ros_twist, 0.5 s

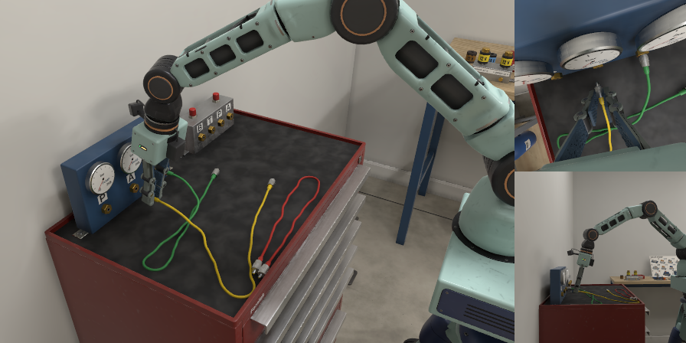R 680 161 56, 26 0 -97, -1 -100 -1, 13. Base. Camera 100 759 646, 40 -73 -55, -88 -48 0

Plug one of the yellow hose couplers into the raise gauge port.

twist: {linear: {x: 0.018, y: -0.011, z: 0.000}, angular: {x: -0.02, y: 0.00, z: 0.00}}
gripper: {position: 0.000}
cmd_vel: {linear: {x: 0.000, y: 0.000}, angular: {z: 0.000}}
